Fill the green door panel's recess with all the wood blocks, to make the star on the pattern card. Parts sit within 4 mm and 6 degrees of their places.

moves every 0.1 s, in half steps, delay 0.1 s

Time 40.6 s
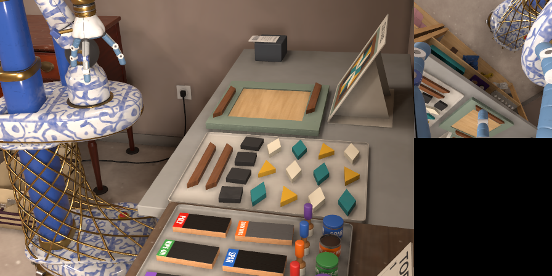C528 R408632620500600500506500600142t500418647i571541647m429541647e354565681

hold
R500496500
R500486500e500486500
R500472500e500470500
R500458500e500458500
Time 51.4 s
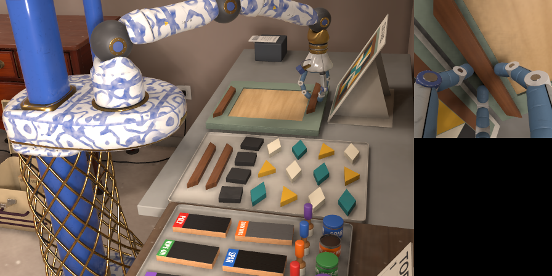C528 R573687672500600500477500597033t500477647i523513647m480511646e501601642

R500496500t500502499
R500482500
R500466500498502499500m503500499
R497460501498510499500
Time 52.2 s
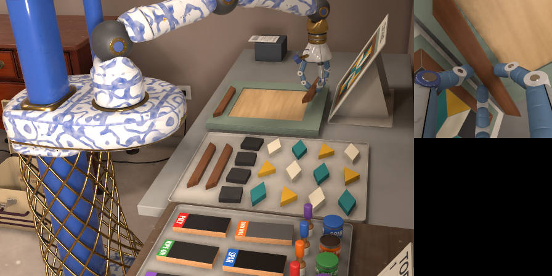C528 R572679673501600500491500600030t500477646i521513647m481510646e499595644

R478498519500578500500i494496497m504500499
R476498519500582500500
R476498519500582500500
R474500518502582501500t500503499
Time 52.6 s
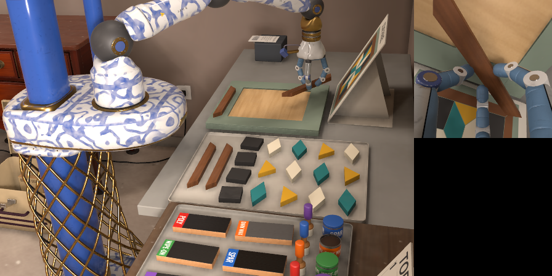C528 R568679676501600500543500590030t500477646i521512647m481510645e495591649

R474500514500582500500
R469498508500584500500
R470498501500582500500
R471498491500582500500e473474522
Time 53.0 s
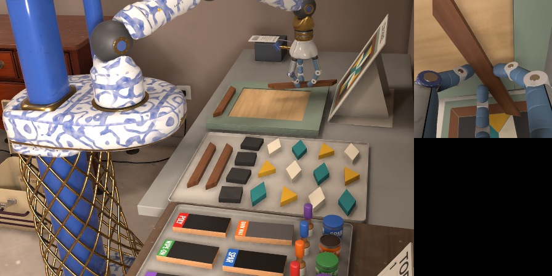C528 R562679679500600500587500549029t500478646i521512646m482510645e491587653

R474500484500582500500t500502499i495498499m503498499e471476521
R478500479500584500500
R483500477500580500500t500497502i504502503m497501502
R491500484500550500500t500498501i502501501m499501501
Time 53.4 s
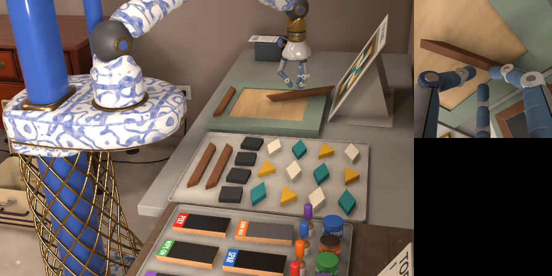C528 R557679676500600500600500490021t500481645i515509644m485509645e485581657

R496500492500518500500t500498501i503502501m497502501
Ri501501501m499501501
hold
Rt500495500i504502500m495503500
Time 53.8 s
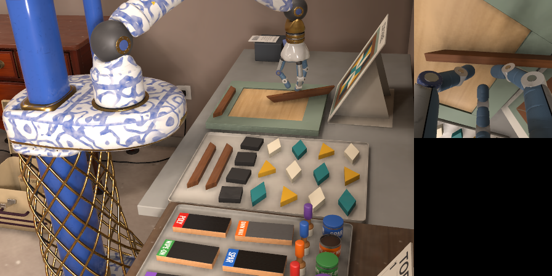C528 R556679674500600500595500468027t500478646i519511647m482511646e484580658

R504496501496492499500t500491500i508504500m492505500
R507496503493480497500
R513498505486466497500i505503500
R519498505479452499500
